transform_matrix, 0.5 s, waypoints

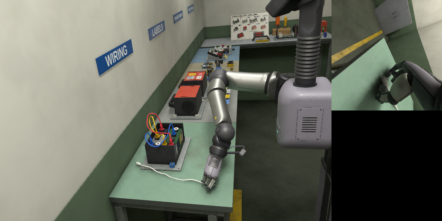R 361 115 850, 32 -8 -94, 13 99 -4, 16, tips 14 19 91, 14 58 92, 5 37 56, -9 35 50. Base. Camera 236 927 1523, 27 -87 -40, -96 -24 -12
matrix: -0.938 0.134 0.319 0.361 0.115 0.990 -0.077 0.115 -0.326 -0.036 -0.945 0.850; gripper: 0.016; thumb: 0.014 0.019 0.091; index: 0.014 0.058 0.092; middle: 0.005 0.037 0.056; ring: -0.009 0.035 0.050
base: 0.000 0.000 0.000

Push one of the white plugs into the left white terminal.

matrix: -0.976 0.131 -0.172 0.359 0.132 0.991 0.005 0.115 0.171 -0.017 -0.985 0.852; gripper: 0.015; thumb: 0.014 0.020 0.090; index: 0.013 0.059 0.092; middle: 0.005 0.037 0.062; ring: -0.009 0.034 0.055
